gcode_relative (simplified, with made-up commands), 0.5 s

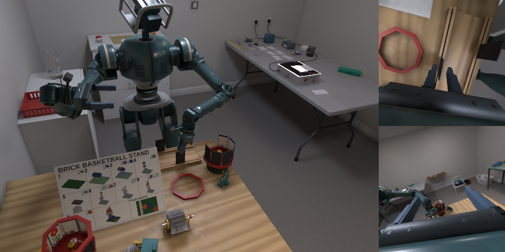R 542 -254 1313, 21 97 -7, 97 -22 -5, 110. L 420 61 879, -1 -26 -97, -100 3 0, 24. Base. Camera 1436 -318 1789, -76 32 -57, 36 93 3

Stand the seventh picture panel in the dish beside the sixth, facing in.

T2 G91 G1 X0.7 Y0.8 Z-18.8 A-0.3 B0.4 C0.6 S24.0
